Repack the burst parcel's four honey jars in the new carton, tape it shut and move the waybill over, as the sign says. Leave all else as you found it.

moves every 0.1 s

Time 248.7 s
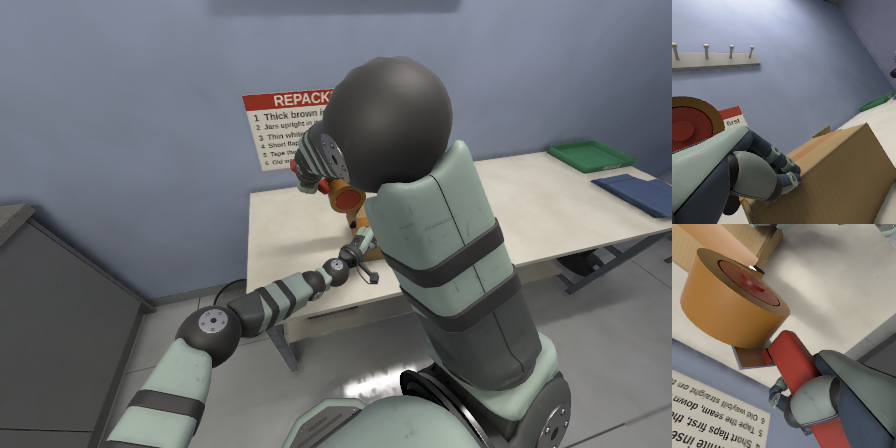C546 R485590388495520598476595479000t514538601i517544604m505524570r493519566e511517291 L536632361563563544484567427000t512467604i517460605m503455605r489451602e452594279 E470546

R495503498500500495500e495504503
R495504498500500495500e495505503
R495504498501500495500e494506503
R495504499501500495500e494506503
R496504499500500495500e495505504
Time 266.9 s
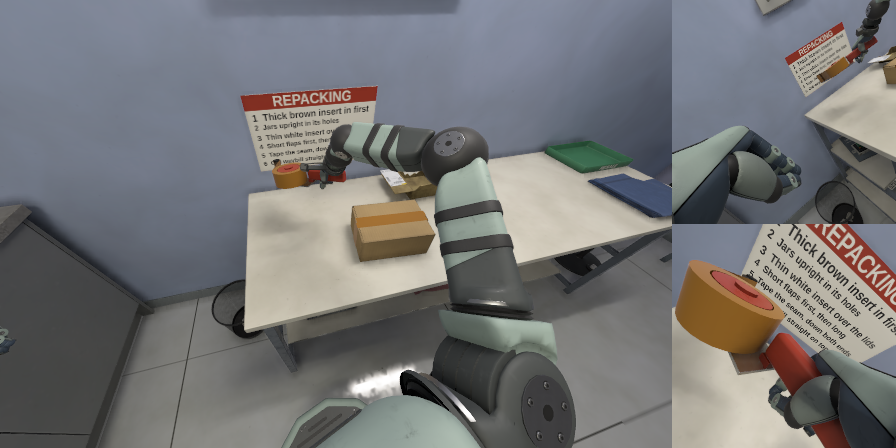C546 R492611401482598499492499600000t514537601i517544604m504524569r492519564e548544328 L380588276530591529516525404000t511467604i518460605m503458605r489458602e387571178 E470546

B513473465
B517464454
B520456444
B523450436
B524446430
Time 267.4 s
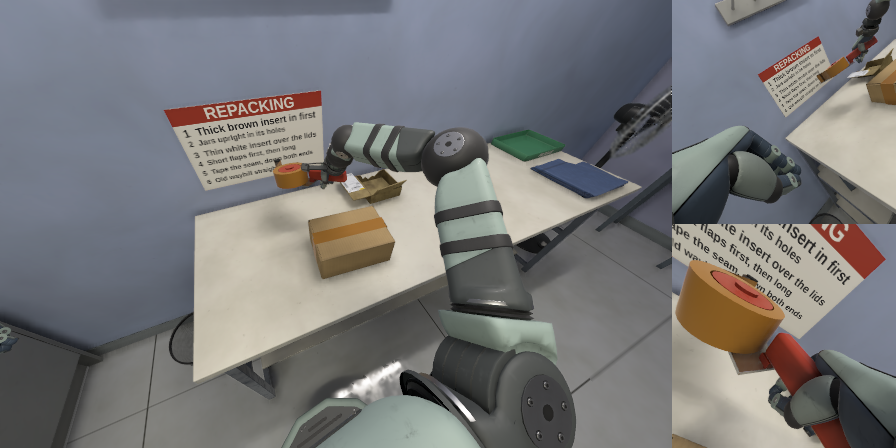C546 R492611401482598499492500600000t514537601i517544604m504524569r492519564e548544327 L381588276530591528516524404000t511467604i518460605m503458605r489458602e387570177 E470546

R501496497501500502500 B526442425
B526439422
B526439421
B526439422
B525442425
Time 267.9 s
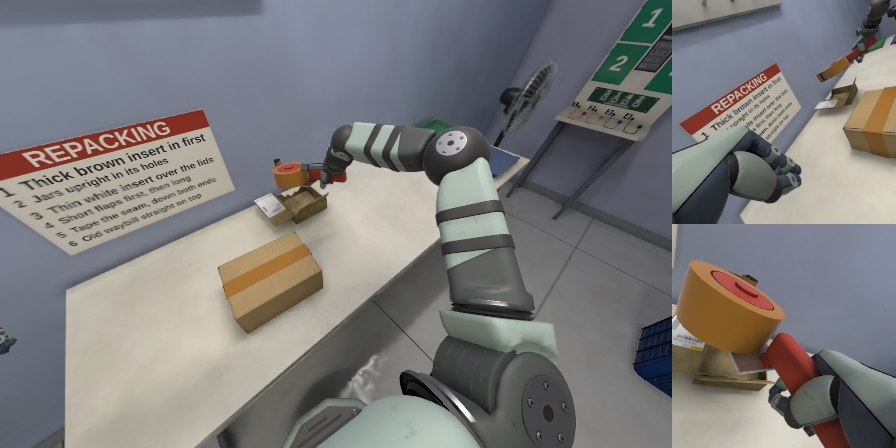C546 R492611400482598499492499600000t514537601i517544604m504524569r492519564e554543327 L381588275530591528516524404000t511467604i518460605m503458605r489458602e387571182 E470546

B524446430
B522452437
B519459446
B516466456
B512475467
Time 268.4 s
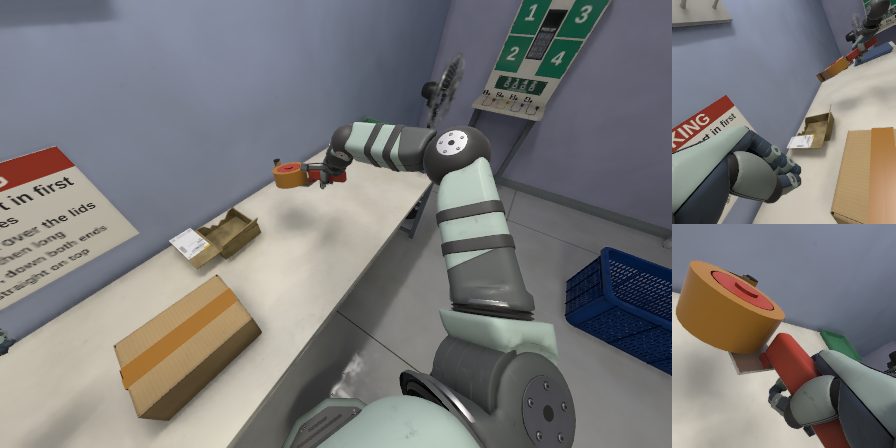C546 R492611400481598499492499600000t514537601i517544604m504524569r492519564e550543326 L380588275530591528516524404000t511467604i518460605m503458605r489458602e386571178 E470546

B508484479
Lt501497499 B503493490
hold
hold
hold
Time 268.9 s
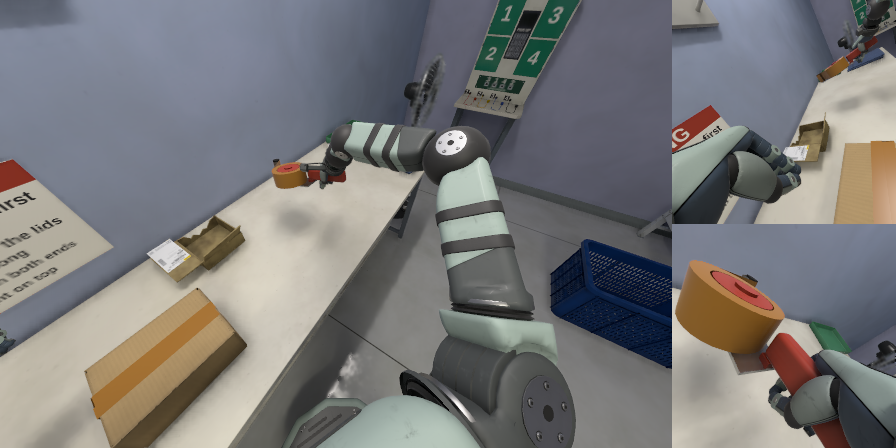C546 R491611400481598499492499600000t514537601i517544604m504524569r492519564e548543327 L380588275530591529516525404000t511467604i518460605m503458605r489458602e386571177 E470546

hold
hold
Li500501500
hold
Lt502496500
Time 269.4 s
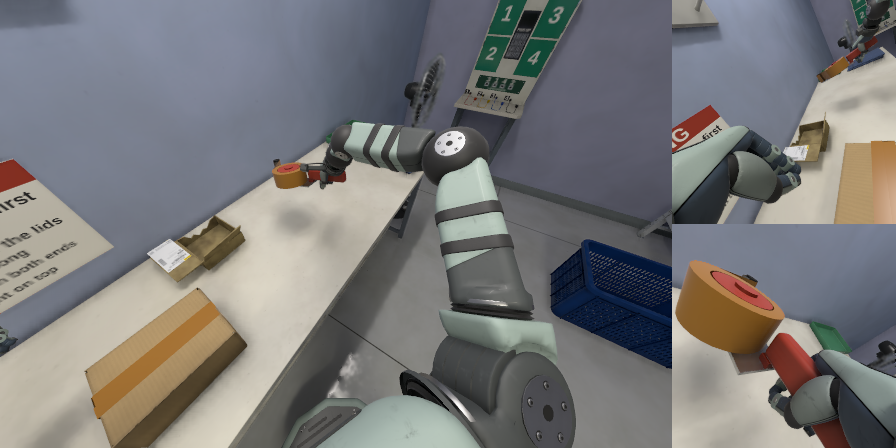C546 R492611400481598499492499600000t514537601i517544604m504524569r492519564e548544326 L380588276530591528516525404000t511466604i518459605m503458605r489458602e386571177 E470546

hold
R502499499 Li499502499
R506505498 Lt501497499
R511514497501501502500 Lt501497499m500501500
R517525496501503502500
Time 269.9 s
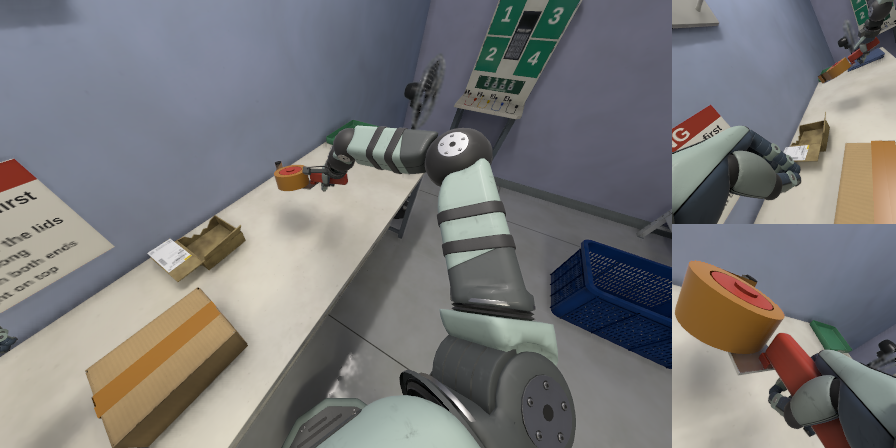C546 R494614400481598500492499600000t514537601i517544604m504524569r492519564e550545327 L380588276530591528516525404000t512466604i518458605m503458605r489458602e386571177 E470546

R521533496500503502500
R521539496500502501500
R516542497501502501500
R509540497
R504535498
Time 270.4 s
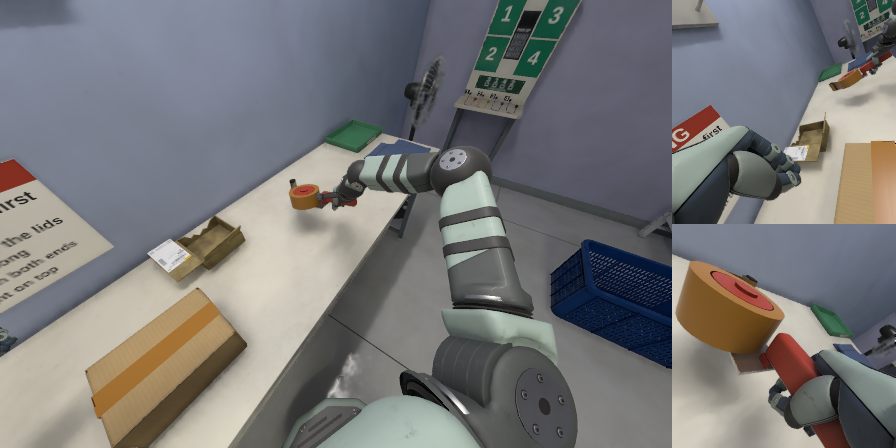C546 R502635398481598500496499600000t514537601i517544604m504524569r492519564e554554330 L380588276530591528516525404000t511466604i518458605m503458605r489458602e386571177 E470546

R501526499501500502500
R501518499
R501508499
hold
hold
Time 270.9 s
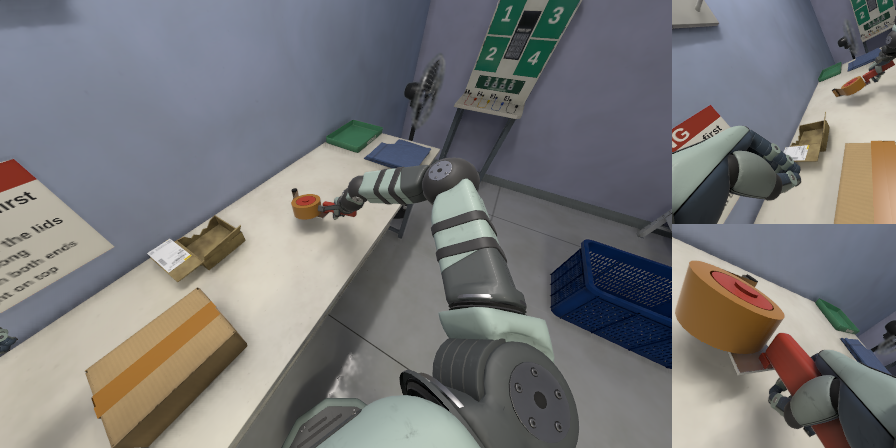C546 R502645398481598501496499600000t514537601i517544604m504524569r492519564e553559331 L380588276530591528516525404000t511466604i518458605m503458605r489458602e386571177 E470546

hold
hold
R500501499500502504500
R500505499500504507500
R500509499501504507500
R500511499501503507500
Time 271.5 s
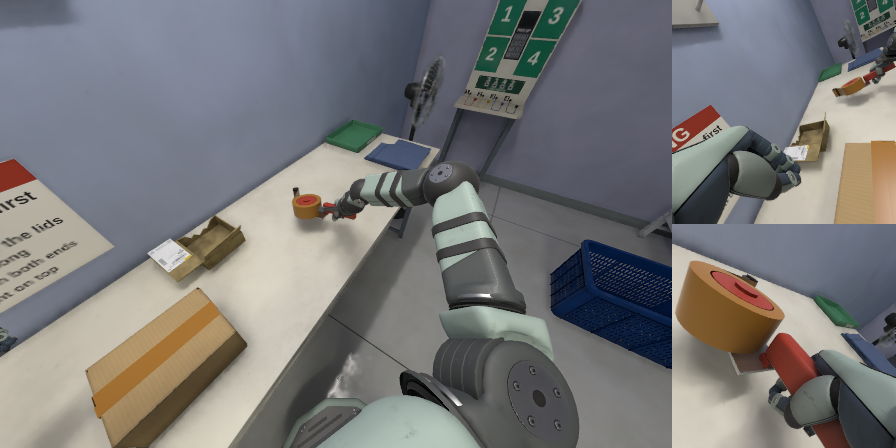C546 R501647398475597501501499600000t514537601i517544604m504524569r492519564e554561332 L380588276530591528516525404000t511466604i518458605m503458605r489458602e386571177 E470546

R500513499
R501513499
R500507499
hold
R501497499501501502500
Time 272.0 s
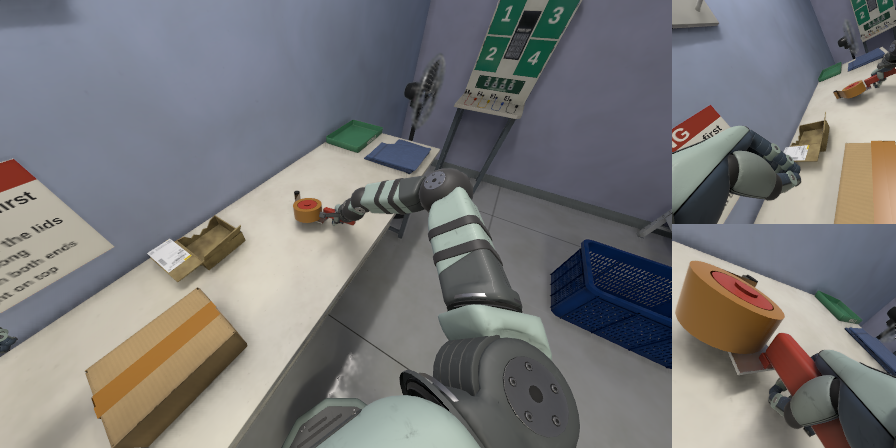C546 R501653398473596502502499600000t514537601i517544604m504524569r492519564e554565332 L380588276530591528516525404000t511466604i518458605m503458605r489458602e386571177 E470546

hold
hold
hold
R500500499
R500502499
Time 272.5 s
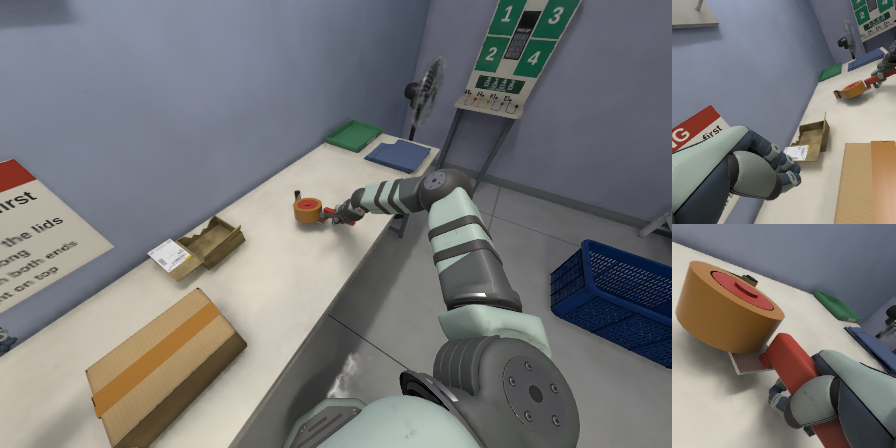C546 R501653398472596502503499600000t514537601i517544604m504524569r492519564e554565332 L380588276530591528516525404000t511466604i518458605m503458605r489458602e386571177 E470546

R501504499
R501504499
R501503499
R501502499
R501503499
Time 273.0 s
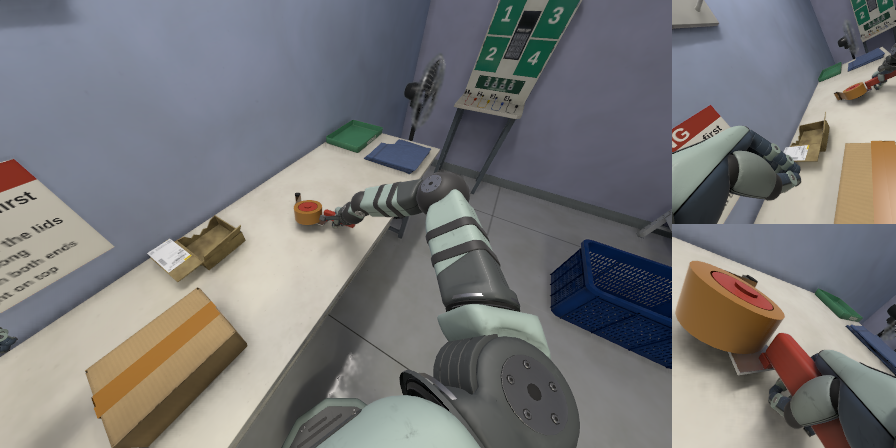C546 R501656398472596502503499600000t514537601i517544604m504524569r492519564e553567333 L380588276530591528516525404000t511466604i518458605m503458605r489458602e386571177 E470546

R501504499
R501504499
R501504499
R500504499 Li500502499
R501504499
